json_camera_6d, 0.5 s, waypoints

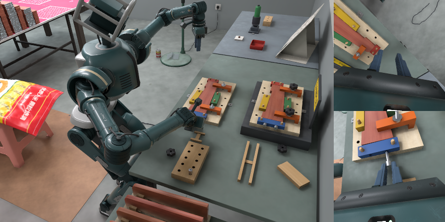R 132 56 1251, 30 16 94, 92 21 -33, 14. L 166 -346 1475, 3 80 60, -11 -60 80, 34. Base. Camera 1605, -3 -80 -60
{"right": {"position": [0.132, 0.056, 1.251], "rotation": [0.255, -0.963, 0.083, 0.918, 0.214, -0.333], "gripper": 0.014}, "left": {"position": [0.166, -0.346, 1.475], "rotation": [-0.994, 0.091, -0.066, -0.108, -0.595, 0.796], "gripper": 0.034}, "base": [0.000, 0.000, 0.000]}

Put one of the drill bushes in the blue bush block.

{"right": {"position": [0.143, 0.041, 1.270], "rotation": [0.255, -0.963, 0.083, 0.918, 0.214, -0.335], "gripper": 0.000}, "left": {"position": [0.166, -0.346, 1.475], "rotation": [-0.994, 0.091, -0.066, -0.108, -0.595, 0.796], "gripper": 0.034}, "base": [0.000, 0.000, -0.001]}
